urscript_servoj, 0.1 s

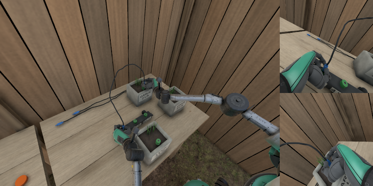R joints 108 6 -110 50 -151 54 -10, 835 -43 178, 86 40 -33, 42 -91 1, 0, tips 20 37 104, 19 54 107, 6 45 63, -10 43 56, -22 42 51. L joints 49 49 -39 101 25 -44 107, 683 206 63, 55 -64 -53, -77 -64 -1, 0, tips 19 -38 104, 19 -59 108, 6 -45 62, -10 -43 56, -22 -42 50. Torso joints 183. Base. Camera 341 398 722, 54 -47 -70, -61 -79 5
servoj([1.8857, 0.0972, -1.9238, 0.8723, -2.6394, 0.9418, -0.1753]) # right
rq_move(255) # right
set_thumb([0.020, 0.037, 0.104]) # right
set_index([0.019, 0.054, 0.107]) # right
set_middle([0.006, 0.045, 0.063]) # right
set_ring([-0.010, 0.043, 0.056]) # right
set_little([-0.022, 0.042, 0.051]) # right
servoj([0.8480, 0.8604, -0.6775, 1.7644, 0.4380, -0.7617, 1.8644]) # left
rq_move(255) # left
set_thumb([0.019, -0.038, 0.104]) # left
set_index([0.019, -0.059, 0.108]) # left
set_middle([0.006, -0.045, 0.062]) # left
set_ring([-0.010, -0.043, 0.056]) # left
set_little([-0.022, -0.042, 0.050]) # left
set_torso([0.183])
set_base([0.000, 0.000, 0.0000])

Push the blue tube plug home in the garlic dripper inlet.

servoj([1.8582, 0.0833, -1.9344, 0.8546, -2.6497, 0.9319, -0.1569]) # right
rq_move(254) # right
set_thumb([0.019, 0.052, 0.097]) # right
set_index([0.022, 0.039, 0.097]) # right
set_little([-0.021, 0.041, 0.051]) # right
servoj([0.8463, 0.8613, -0.6763, 1.7635, 0.4405, -0.7616, 1.8667]) # left
rq_move(254) # left
set_thumb([0.022, -0.060, 0.090]) # left
set_index([0.024, -0.034, 0.089]) # left
set_middle([0.006, -0.044, 0.062]) # left
set_little([-0.021, -0.042, 0.050]) # left
set_torso([0.182])
set_base([0.000, 0.000, 0.0004])
